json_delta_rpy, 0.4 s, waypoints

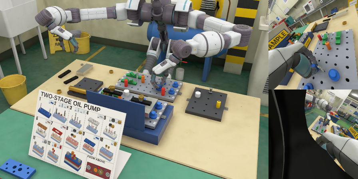R 671 -461 155, -15 0 -99, 4 100 0, 74, tips 22 11 154, 34 105 155, 9 105 155. L 757 198 63, -1 0 -100, -64 77 0, 11, tips 22 -41 153, 34 -73 154, 9 -73 154. Base. Camera 2013 506 877, -78 -29 -55, -35 94 -1

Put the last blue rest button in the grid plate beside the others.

{"right": {"position": {"x": 0.0, "y": -0.2, "z": 0.1}, "thumb": {"thumb_x": 0.0, "thumb_y": -0.5, "thumb_z": 0.0}, "index": {"index_x": 0.0, "index_y": 0.5, "index_z": 0.0}, "middle": {"middle_x": 0.0, "middle_y": 0.2, "middle_z": 0.0}}, "left": {"position": {"x": 0.1, "y": 0.0, "z": -7.4}, "grip": 0.00, "thumb": {"thumb_x": 0.4, "thumb_y": -3.7, "thumb_z": -1.0}, "index": {"index_x": -0.6, "index_y": 1.8, "index_z": -0.1}, "middle": {"middle_x": 0.0, "middle_y": 2.7, "middle_z": -0.7}}, "base": {"forward": 0.0, "left": 0.1, "turn_left": 0.0}}
